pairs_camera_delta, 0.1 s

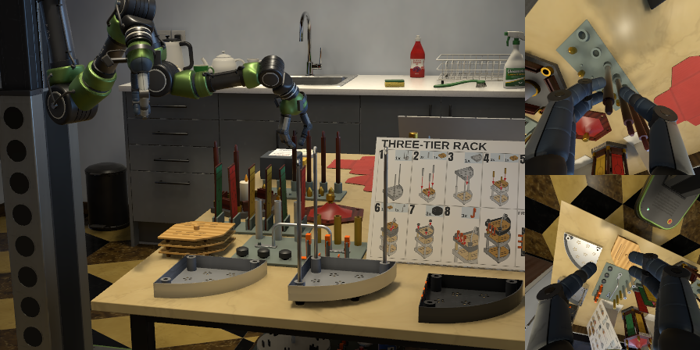R -269 -146 1896, 2 98 22, -22 -21 95, 45, tips 0 -31 145, 12 31 147, -12 31 147. L 101 -101 2559, 7 96 26, 84 -19 50, 19, tips 0 19 145, 12 -18 147, -12 -18 147. Base. Camera 639, -2 -97 -22

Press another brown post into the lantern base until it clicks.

R: position x=+0 y=+0 z=+0 grip=+1 thumb thumb_x=+0 thumb_y=+0 thumb_z=+0 index index_x=+0 index_y=+0 index_z=-1 middle middle_x=+0 middle_y=+0 middle_z=-1 | L: position x=+0 y=+44 z=+10 rotation rx=+0.0 ry=+0.1 rz=-0.2 grip=+1 thumb thumb_x=+0 thumb_y=-1 thumb_z=+0 index index_x=+0 index_y=-1 index_z=+0 | base forward=+0 left=+0 turn_left=+0.0
